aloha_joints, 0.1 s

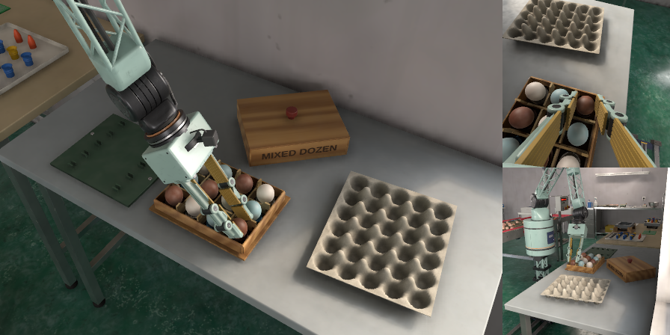R joints 31 50 115 -107 27 -25, 650 -546 57, 8 -56 -83, -99 -14 0, 39. Torso joints 230. Base. Camera 129 -903 876, 59 36 -72, 53 -85 1
[0.543, 0.878, 2.007, -1.873, 0.475, -0.444, 0.22, 0.230, 0.000, 0.000, 0.000]

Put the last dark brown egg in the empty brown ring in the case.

[0.543, 0.878, 2.007, -1.873, 0.475, -0.444, 0.31, 0.230, 0.000, 0.000, 0.000]
